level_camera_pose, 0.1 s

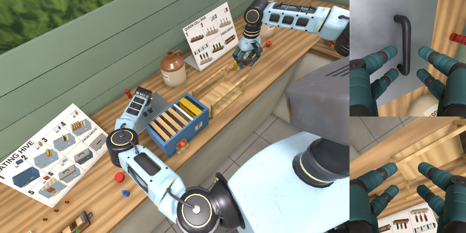R 244 547 656, 0 100 0, -98 0 -20, 27, tips 19 -22 131, 19 21 131, -19 21 131, -19 -22 132. L -296 732 592, -32 87 38, -56 -50 66, 27, tips 19 22 131, 19 -22 131, -19 -21 131, -19 21 131. Base. Camera 1673, -12 81 57, 99 15 0
R561637414500600500402500480027t500500500i500500500m500500500r500500500 L426683398468587538444450566027t500500500i500500500m500500500r500500500 B500500500

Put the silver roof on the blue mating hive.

R561637414500600500402500480026i500499499r500501500 L424689400467587538444450566027
